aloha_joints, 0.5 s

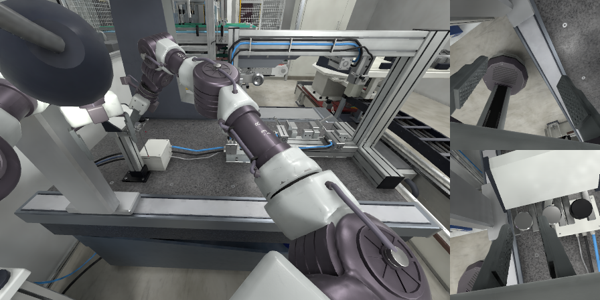R joints 107 19 -96 31 -69 28 65, 766 -190 333, 43 44 -79, 72 -70 0, 36. L joints 104 -24 21 2 -46 -111 72, 612 -89 361, 0 0 -100, 0 -100 0, 104. Torso joints 685. Camera 120 -61 649, 57 -53 -62, -68 -73 0
[1.822, -0.411, 0.369, 0.028, -0.802, -1.938, 1.253, 1.00, 1.863, 0.339, -1.678, 0.535, -1.204, 0.493, 1.130, 0.34, 0.685]

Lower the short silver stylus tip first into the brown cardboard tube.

[1.821, -0.410, 0.369, 0.028, -0.803, -1.938, 1.252, 1.00, 1.819, 0.322, -1.655, 0.534, -1.168, 0.456, 1.148, 0.34, 0.685]
